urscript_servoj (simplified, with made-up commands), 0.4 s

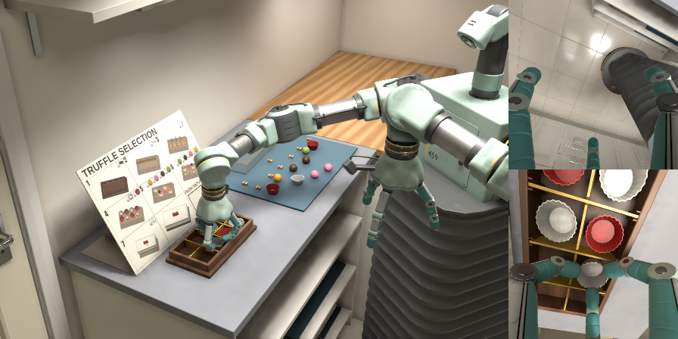R joints 76 24 -75 58 -141 110 65, 633 -213 885, 0 1 -100, -38 92 1, 33, tips 0 -26 132, 21 11 132, -21 11 132. L joints 114 43 -85 113 -111 128 -62, 409 194 1158, 0 0 -100, 0 -100 0, 142, tips 0 82 147, 71 -41 147, -71 -41 147. Torso joints 380. Base. Camera 1008 903 1786, -35 -79 -50, -92 40 0
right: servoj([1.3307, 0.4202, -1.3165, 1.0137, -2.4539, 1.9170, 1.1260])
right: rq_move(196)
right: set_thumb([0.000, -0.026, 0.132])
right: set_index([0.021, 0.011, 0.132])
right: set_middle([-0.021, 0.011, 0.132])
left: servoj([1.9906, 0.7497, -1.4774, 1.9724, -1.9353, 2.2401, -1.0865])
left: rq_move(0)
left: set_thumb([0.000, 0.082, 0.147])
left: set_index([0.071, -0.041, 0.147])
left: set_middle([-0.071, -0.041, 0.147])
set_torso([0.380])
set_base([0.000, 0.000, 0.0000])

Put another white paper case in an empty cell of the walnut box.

right: servoj([1.3290, 0.4193, -1.3162, 1.0118, -2.4537, 1.9149, 1.1257])
right: rq_move(185)
right: set_thumb([0.000, -0.028, 0.132])
right: set_index([0.024, 0.012, 0.133])
right: set_middle([-0.025, 0.012, 0.133])
set_base([0.000, 0.000, 0.0003])
